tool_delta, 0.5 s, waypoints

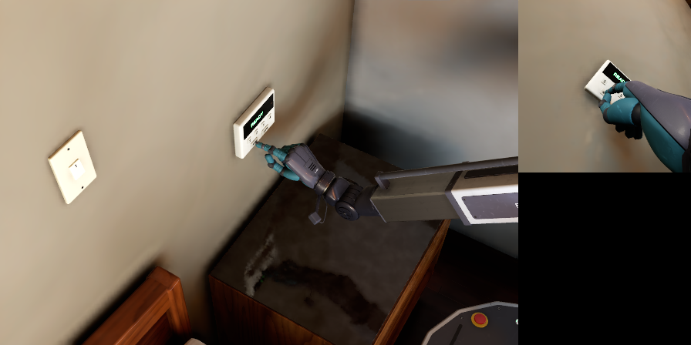R -7 1268 1085, -77 37 51, -31 -93 21, 0, tips 33 78 94, 29 110 116, 5 29 74, -8 26 68, -19 28 65. Camera 2036, -2 77 64, 100 3 0

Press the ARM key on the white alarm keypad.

R500504511500500500500t500500500i500500500m500500500r500500501l501500500
